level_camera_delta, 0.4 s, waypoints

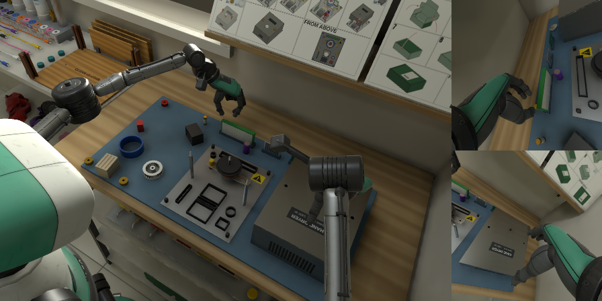R 222 552 369, 1 100 0, 65 0 76, 96, tips 15 -12 123, 21 106 124, 4 106 125, -13 107 122, -28 104 102. L 35 719 805, 0 100 -2, -100 0 -7, 26, tips 15 -27 124, 24 -67 125, 6 -68 125, -10 -40 66, -21 -39 60. Base. Camera 811, 3 75 66, 100 -4 0

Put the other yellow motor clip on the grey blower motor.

R500500500500500500500t500500500i500500500r500500500 L508536527501511499499t500499500i500500500m500501500r500500500l500500500 B500500500
